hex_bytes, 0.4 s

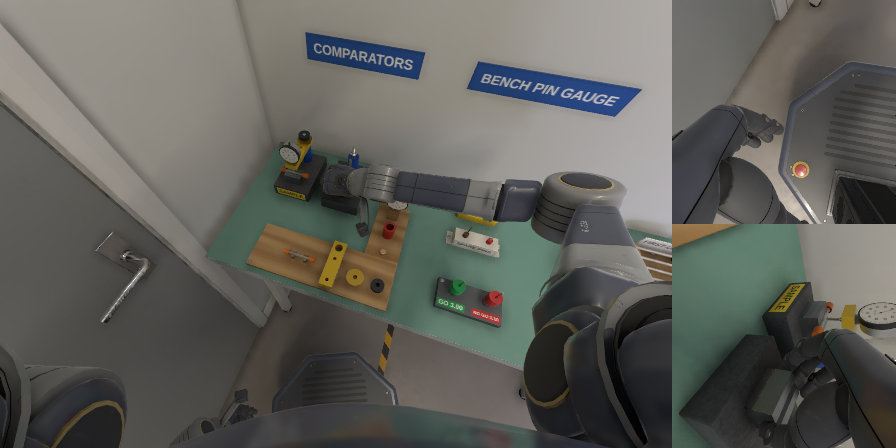R 21 598 489, 20 79 58, -97 7 24, 44, tips 16 19 124, 21 79 125, 4 77 125, -13 71 122, -28 73 109. L -211 917 -80, 58 74 -34, 51 -66 -55, 96, tips 15 12 123, 21 -106 124, 4 -106 125, -13 -107 122, -28 -104 102. Base. Head -4 58. Camera 1513, 0 85 53, 100 0 0

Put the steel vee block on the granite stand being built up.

8048028068008008007707FE68D8578059018227FE8A881D7FD86180F7FF831800800800800800800800000800800800800800800800800800800800800800800800800800800800800
